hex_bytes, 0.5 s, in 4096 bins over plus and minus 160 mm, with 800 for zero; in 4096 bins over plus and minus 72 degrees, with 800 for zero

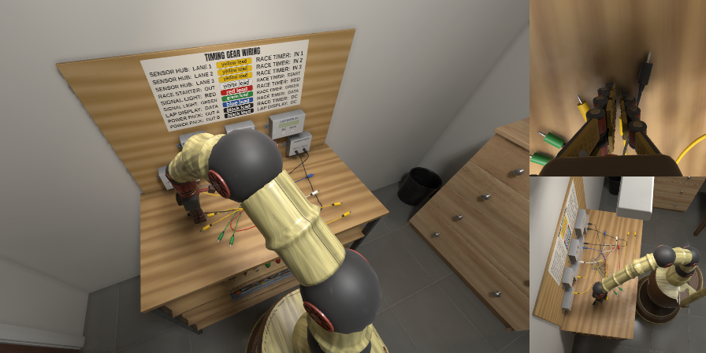R -263 756 452, 0 100 0, -31 0 95, 5. Base. Head -22 48. Camera 776, 0 74 67, 100 0 0

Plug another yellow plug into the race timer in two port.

8058008098038027FFD38800800800800800
